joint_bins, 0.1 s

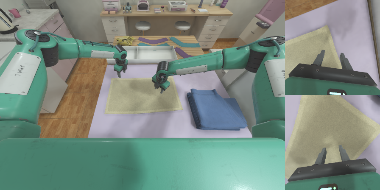R joints 92 29 -117 103 -101 64 -58, 564 -119 899, 10 -2 -99, -70 -71 -6, 43. L joints 94 19 -123 70 95 -62 -68, 724 167 900, 11 13 -99, 87 -49 3, 53. Torso joints 708. Base. Head 0 56. Camera 128 -1 1487, 55 0 -83, 0 -100 0

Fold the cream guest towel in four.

129 126 127 132 125 128 124 100 128 126 128 130 124 129 122 129 128 128 128 128 128 128
